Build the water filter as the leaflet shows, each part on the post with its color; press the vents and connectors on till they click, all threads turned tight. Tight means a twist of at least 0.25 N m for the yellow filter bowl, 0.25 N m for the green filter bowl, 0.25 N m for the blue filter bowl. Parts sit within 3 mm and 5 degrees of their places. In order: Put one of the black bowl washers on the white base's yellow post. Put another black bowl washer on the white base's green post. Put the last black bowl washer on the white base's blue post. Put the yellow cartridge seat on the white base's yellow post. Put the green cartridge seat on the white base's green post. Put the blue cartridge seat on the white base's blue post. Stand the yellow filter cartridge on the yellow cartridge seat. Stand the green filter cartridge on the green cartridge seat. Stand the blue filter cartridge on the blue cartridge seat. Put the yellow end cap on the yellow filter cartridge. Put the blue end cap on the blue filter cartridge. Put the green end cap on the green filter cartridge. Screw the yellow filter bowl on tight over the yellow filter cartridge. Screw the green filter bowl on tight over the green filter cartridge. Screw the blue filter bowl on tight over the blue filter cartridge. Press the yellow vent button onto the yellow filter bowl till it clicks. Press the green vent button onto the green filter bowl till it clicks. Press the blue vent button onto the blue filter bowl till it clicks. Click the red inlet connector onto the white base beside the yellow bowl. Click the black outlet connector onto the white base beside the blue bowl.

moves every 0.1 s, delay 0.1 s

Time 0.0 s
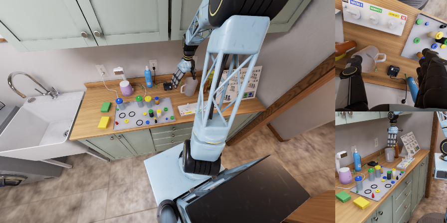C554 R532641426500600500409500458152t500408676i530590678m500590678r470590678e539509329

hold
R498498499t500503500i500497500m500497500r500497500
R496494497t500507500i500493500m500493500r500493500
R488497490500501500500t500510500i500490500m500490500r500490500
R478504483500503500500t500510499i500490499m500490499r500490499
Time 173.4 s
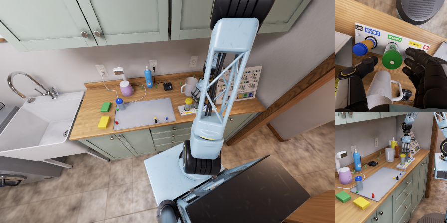C554 R567669409500600500415500448072t500452676i530545678m500547678r470546678e541513338

R498504501500461500500e509501501
R498503501500469501500e509501500
R500501500500484501500
R500500500500496500500
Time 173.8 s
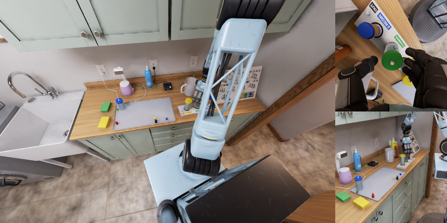C554 R567671410500600500453500412072t500452676i530545678m500547678r470546678e545514338

hold
hold
Rt500503500i500498500m500498500r500498500
Rt500506500i500494500m500494500r500494500
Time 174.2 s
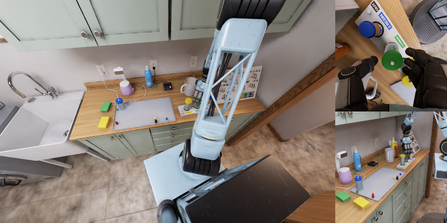C554 R567671410500600500454500411072t500452676i530545678m500547678r470546678e546514338

Rt500509500i500491500m500491500r500491500
Rt500511500i500489500m500489500r500489500
Rt500512500i500489500m500488500r500489500
Rt500502500i500501500m500499500r500500499
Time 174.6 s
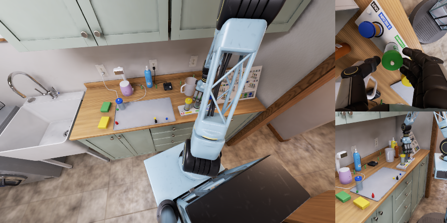C554 R567671410500600500454500411055t500461676i530536678m500539679r470536678e546514338

Rt500506498i500500499m500496499r500500499
Rt500514495i500497498m500491497r500497498
R501500500501504500500t500518494i500492498m500488497r500493498
R501499499501516500500t500516495e504499498
R501499498500530500500t500519495i500491499m500482497r500491499
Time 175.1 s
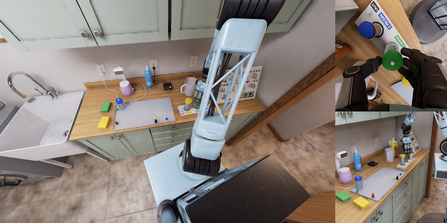C554 R567671410500600500451500413051t500466675i530531676m500540678r470531676e546514338

R501499497500541500500m500481496
R501499497500547500500t500520494m500480496
R501499496500549500500t500520494r500497500
R500499496500549499500t500519495r500499500
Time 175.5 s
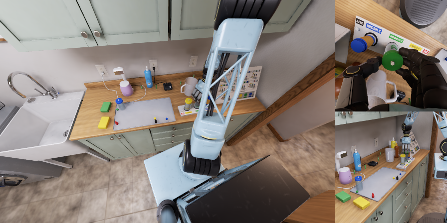C554 R567671409499600500412500452050t500466675i530527677m500539678r470524676e543514339

R499499496500549499500t500518495i500495499m500482497
R499499495500549500500t500517495i500496499
R499499495500549500500t500517495i500497499m500483497r500501500
R498499495500549500500t500516496
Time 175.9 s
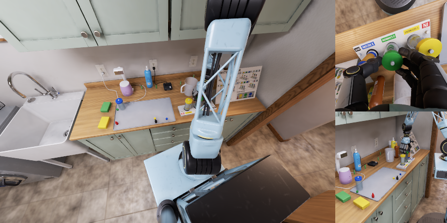C554 R568671409500600500403500523050t500466675i530527677m500539678r470524676e537514340

R497499496500549500500t500515496m500483497e478503504
R496500496499549500500
R496499497499549500500t500514496
R496499497500549500500m500483497
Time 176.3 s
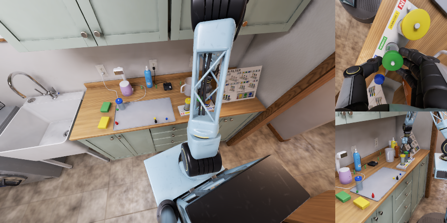C554 R567671408500600501444499583050t500466675i530528677m500540679r470525676e529516342

R495499498500549499500t500513496i500497499
R495499499499549500500
R495499499499549500500r500499500e475508507
R495499500500548500500e473509507
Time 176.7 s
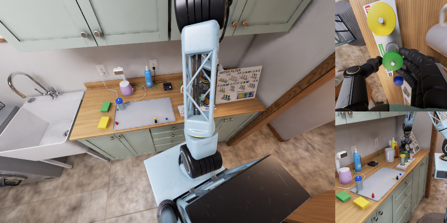C554 R567671408500600500515500599050t500467675i530528677m500540679r470525676e520517344

R496499501500548500500e473510508
R496499502500549500500
R497499502500549500500
R497499502500549500500
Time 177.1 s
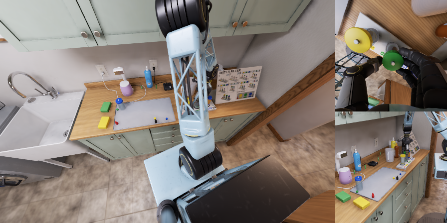C554 R566671408500600500577500564050t500467675i530528677m500540679r470525676e509522347

R498499503500549500500
R499499503500549500500e472518511
R499499503501549500500
R500499503501548500500
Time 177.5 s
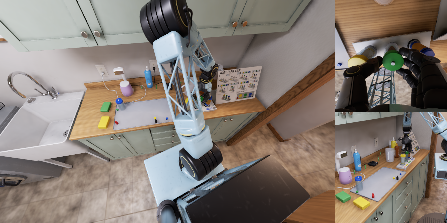C554 R565671409500600500600500495050t500467675i530528677m500540679r470525676e498528351

R501499503501547500500e474521512
R502499503500547500500
R502499502500547500500
R503499502501544500500
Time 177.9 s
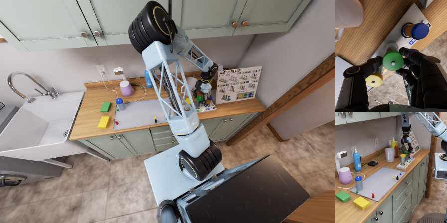C554 R566672410500600500572500431050t500467675i530528677m500540679r470525676e487537356

R503499501501539500500e483520509
R503499501501529500500
R502499501500514500500
hold
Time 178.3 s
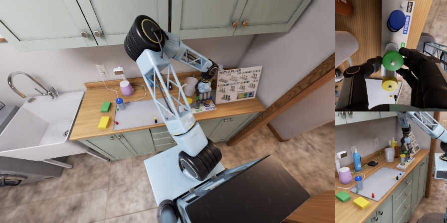C554 R566672410500600500523500403050t500467675i530528677m500540679r470525676e479545359

hold
Rt500510498m500486498
R501498500t500504499i500499500m500495499
R500498501t500499500i500501500m500501500r500501500
R499498501501498500500
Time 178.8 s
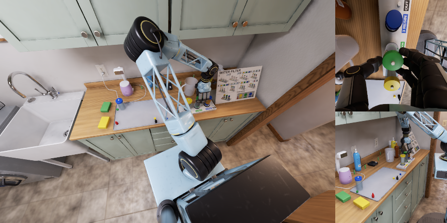C554 R566672410500600499520499402052t500466675i530529677m500541679r470525676e479546360

R499498500501486500500t500499500i500501500r500501500
R499498499500472500500t500499500m500499500r500501500
R499496499500462500500t500497500i500502500m500502500r500503500e515481490
R498495500500456500500t500492500i500508500m500505500r500509501
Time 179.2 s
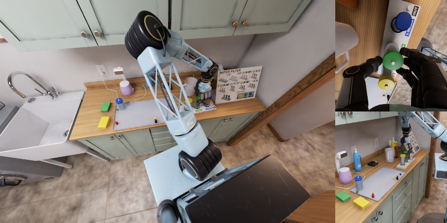C554 R565671410500600500547500412055t500465675i530531677m500543679r470526676e482542358

R498495499500454500500t500490500i500512500m500509498r500515501
R499496498499453500500t500489500i500512500m500510498r500518501
R499498498499452500500i500509501m500506499r500512501e524480488
R499500498500452500500m500501500
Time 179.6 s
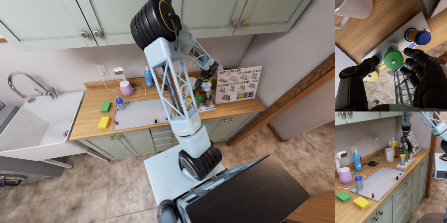C554 R565669410500600500593500464074t500455675i530542677m500552678r470542677e491532352

R500500498500452500500m500497500
R501499497500452500500m500495500r500501500e525484490
R500500498499452500500
R500500498499452500500m500496500
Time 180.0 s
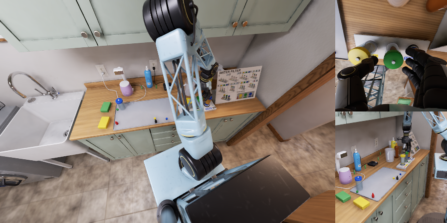C554 R565669408500600500593500536075t500452675i530546678m500550678r470545678e502524347

R502499498500452501500m500497500
R502499498500452501500
R501500499500452500500e521492493
R501500500500452500500
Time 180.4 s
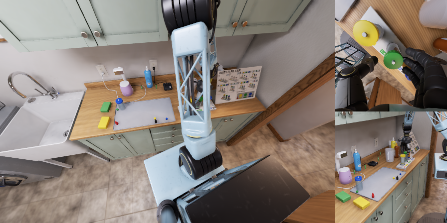C554 R565669408500600500544500590072t500452675i530546678m500547678r470546678e514518344

R502500499499452500500
R504499499499452500500
R502500500500453500500
R501500501500454501500e517496496
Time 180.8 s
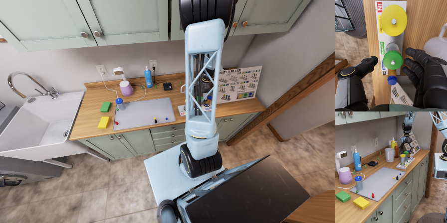C554 R566669408500600500472500596072t500452675i530546678m500547678r470546678e523516341

R502500501500454501500
R502500501500454500500
R502500501500454500500
R501500501500454500500
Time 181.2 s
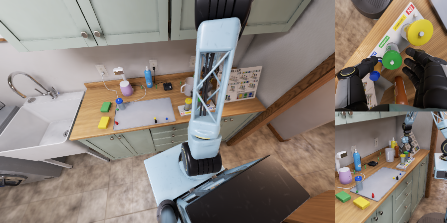C554 R567669408500600500416500555071t500452675i530546678m500547678r470546678e531514339

R501500502500455500500
R500500502500455500500
R500501501500454500500e512500499
R500502501500454500500
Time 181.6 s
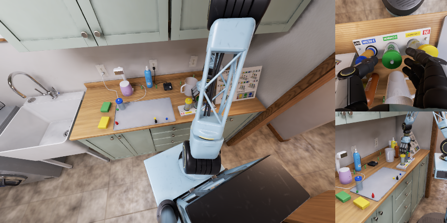C554 R567669409500600500401500488071t500452675i530546678m500547678r470546678e539513338

R499504502500454500500
R499505502500454500500
R499505501500458500500
R499503501500465500500
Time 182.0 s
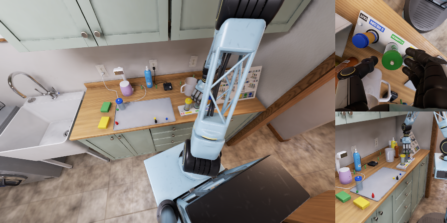C554 R567671410500600500432500427071t500452675i530546678m500547678r470545678e545514338

R499502500500478500500
hold
hold
hold
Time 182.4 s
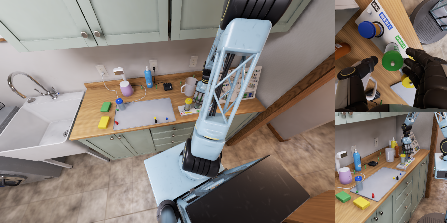C554 R567672410500600500454500411071t500452675i530546678m500547678r470546678e549514338

Rt500503500i500497500m500497500r500497500
Rt500506500i500494500m500494500r500494500
Rt500509500i500490500m500491500r500491500
Rt500511500i500489500m500489500r500489500
Rt500511500i500488500m500488500r500488500
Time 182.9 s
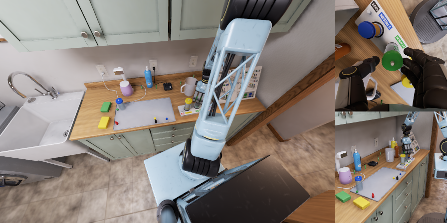C554 R567672410500600500454500411059t500458676i530539678m500541678r470539678e549514338

Rt500501500i500500499m500499500r500501500
Rt500504499i500500499m500497499r500501500
Rt500512497i500498499m500493498r500498499
Rt500519494i500492498m500488497r500492498
Rt500517495
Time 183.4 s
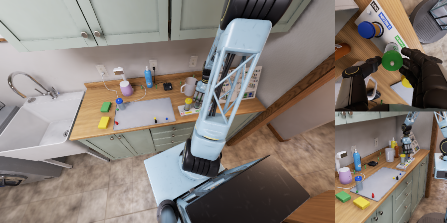C554 R567672410500600500453500411052t500464675i530534677m500539678r470534678e549514338

R500499499500505500500t500520494i500490498m500482497r500491498
R500499499500518500500m500481497r500493499e500500499
R500499498500531500500m500480497
R500499498500540500500
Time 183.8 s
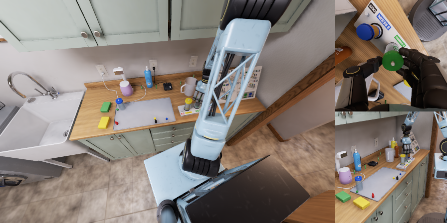C554 R567672410500600500443500418050t500467675i530527676m500540678r470525676e549514338

R500499497500546500500t500520494
R500500497500548500500
R500500496500548499500
R499499496500548499500
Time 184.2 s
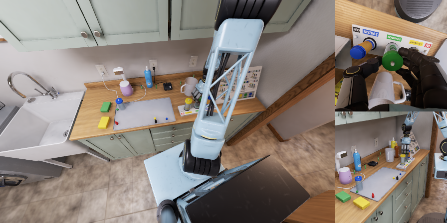C554 R567672409499600500405499470050t500466675i530527677m500539678r470524676e544514339

R498500496500548500500
R498500496500549500500
R497499496500549500500e478502504
R496500496500548499500e477502504
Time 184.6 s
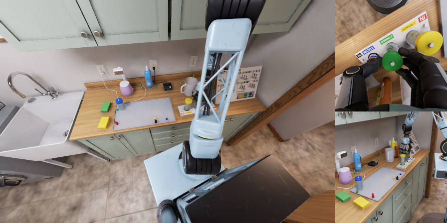C554 R567672409499600500409499541050t500466675i530527677m500539679r470524676e537515340

R496500497499548499500e479503504
R496499497499548500500e480503504
R495499498500548500500e479503504
R495500498500548500500e478504505
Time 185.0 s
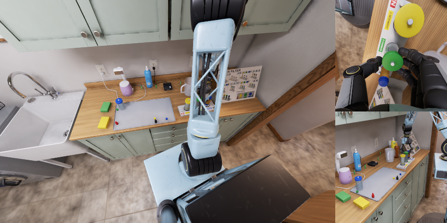C554 R567672408500600500459500591050t500467675i530526677m500540679r470524676e528516342

R494500499500548500500
R494499500499548500500t500519495
R495499500499548500500
R495500501500548500500
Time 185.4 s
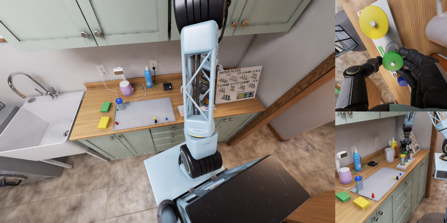C554 R566672408500600500530500595050t500467675i530527677m500540679r470525676e519518344

R495500502500548500500t500517495i500495499
R495499503500548500500t500516495e471512509
R496500503500549500500t500515496m500480496e469514510
R497500503500549500500
